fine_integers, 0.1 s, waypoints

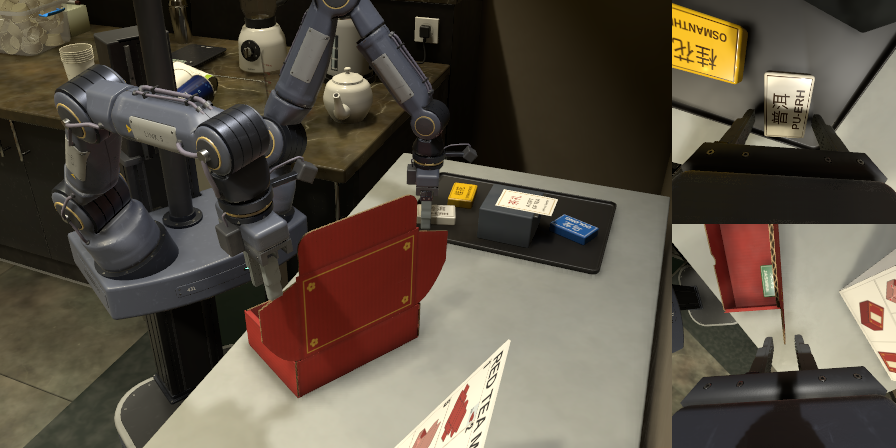R 586 -115 242, -1 12 -99, 100 2 -1, 30. L 286 446 17, 0 0 -100, 73 -68 0, 82. Base. Camera 1287 -464 796, -71 48 -51, 57 82 -3
58595,-11490,24162,-21360,-21765,-1222,3009,28592,44606,1718,-28766,-12568,-16,8221,0,0,0

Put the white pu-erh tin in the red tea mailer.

58601,-11485,24159,-21359,-21766,-1220,3009,28544,44576,1726,-28717,-12710,7,5021,5,-7,-3
